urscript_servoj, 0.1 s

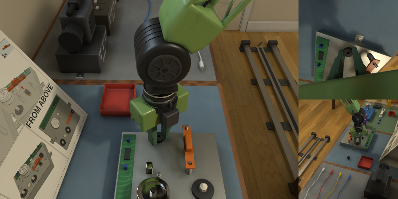R joints -8 41 103 0 36 -117, 847 105 39, 0 0 -100, -82 -57 0, 23. Torso joints 531. Base. Camera 851 473 540, 3 -70 -71, -100 -3 -1
servoj([-0.1326, 0.7099, 1.8016, 0.0025, 0.6272, -2.0441])
rq_move(198)
set_torso([0.531])
set_base([0.000, 0.000, 0.0000])

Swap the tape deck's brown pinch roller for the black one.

servoj([-0.1326, 0.7107, 1.8021, 0.0025, 0.6262, -2.0448])
rq_move(161)
set_base([0.000, 0.000, -0.0001])
